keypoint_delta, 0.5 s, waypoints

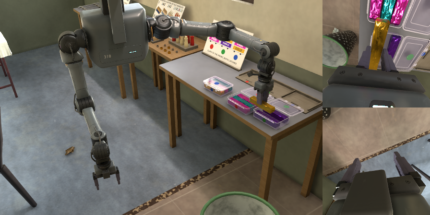R -339 1165 1149, 0 100 0, -96 0 -30, 94. L 480 942 1484, 0 100 0, 84 0 54, 31. Base. Camera 1857, -4 54 84, 100 6 0

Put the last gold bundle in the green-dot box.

R500500500 L547502494495500498503499503 B500500500
